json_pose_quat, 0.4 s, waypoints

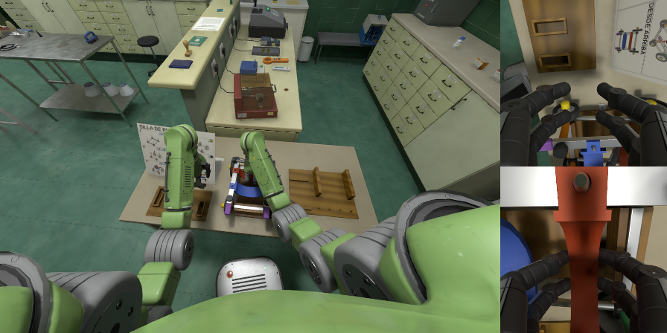R 521 -77 92, 1 0 -100, 97 -24 1, 26, tips 19 -21 146, 18 22 146, -18 21 146, -18 -21 146. L 480 146 187, 0 0 -100, 94 -34 0, 29, tips 19 22 147, 18 -23 147, -18 -22 146, -18 23 147. Base. Head -8 56. Camera 104 -10 812, 55 -8 -83, -14 -99 0
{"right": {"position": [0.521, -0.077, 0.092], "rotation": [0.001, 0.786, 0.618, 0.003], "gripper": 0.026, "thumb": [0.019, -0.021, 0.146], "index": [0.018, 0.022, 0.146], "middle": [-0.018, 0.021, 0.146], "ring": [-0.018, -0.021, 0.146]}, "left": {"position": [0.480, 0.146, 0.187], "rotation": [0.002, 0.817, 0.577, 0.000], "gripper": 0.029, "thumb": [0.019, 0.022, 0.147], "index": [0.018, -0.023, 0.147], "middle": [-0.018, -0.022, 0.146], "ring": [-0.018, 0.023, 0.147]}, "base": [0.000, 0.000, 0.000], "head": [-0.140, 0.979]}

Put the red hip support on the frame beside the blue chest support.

{"right": {"position": [0.521, -0.077, 0.091], "gripper": 0.035, "thumb": [0.019, -0.026, 0.146], "index": [0.018, 0.027, 0.146], "middle": [-0.018, 0.027, 0.146], "ring": [-0.018, -0.027, 0.146]}, "left": {"position": [0.480, 0.146, 0.188], "index": [0.018, -0.023, 0.146]}, "head": [-0.138, 0.979]}
